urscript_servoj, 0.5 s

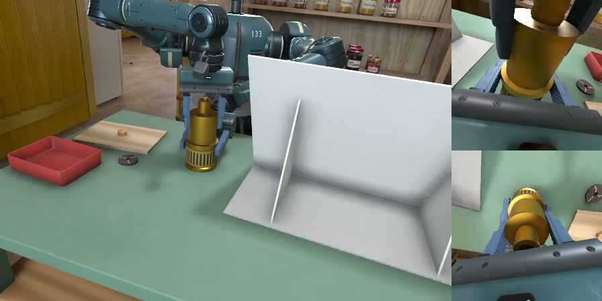R joints 111 27 -104 82 -71 89 51, 515 -129 110, 0 0 -100, 3 -100 0, 62. L joints 97 -1 -118 101 9 -72 -64, 523 -132 52, 90 -36 -25, -38 -93 0, 74. Torso joints 263. Base. Camera 1154 -183 364, -88 15 -45, 13 99 9
servoj([1.9409, 0.4795, -1.8115, 1.4334, -1.2373, 1.5550, 0.8853]) # right
rq_move(112) # right
servoj([1.6929, -0.0131, -2.0534, 1.7597, 0.1584, -1.2614, -1.1254]) # left
rq_move(83) # left
set_torso([0.263])
set_base([0.000, 0.000, 0.0000])

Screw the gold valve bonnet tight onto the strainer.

servoj([2.0065, 0.4580, -1.9158, 1.4306, -1.1656, 1.4990, 1.7003]) # right
rq_move(135) # right
servoj([1.6957, -0.0115, -2.0514, 1.7624, 0.1600, -1.2631, -1.1237]) # left
rq_move(109) # left
set_base([0.000, 0.000, -0.0001])
